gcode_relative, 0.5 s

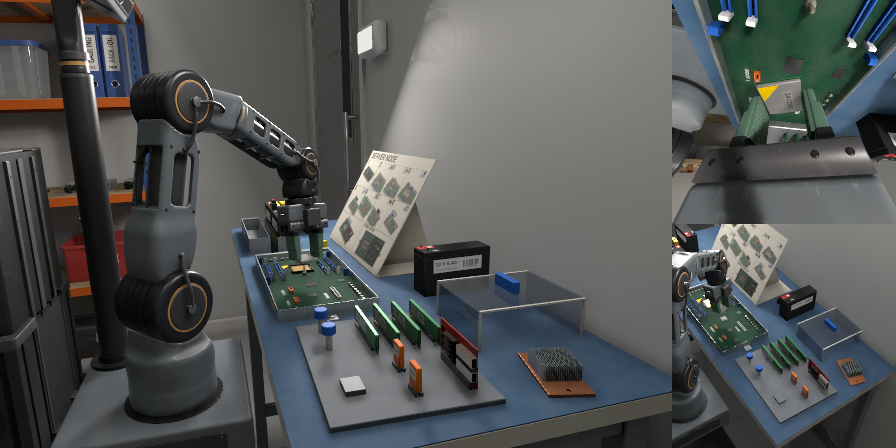R 332 215 84, 0 -19 -98, 93 35 -7, 44. Base. Camera 152 -783 362, 24 95 -21, 97 -25 -3

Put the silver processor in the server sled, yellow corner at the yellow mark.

G91 G1 X4.3 Y97.9 Z-19.1 A0.9 B-2.6 C-17.3 S38.9
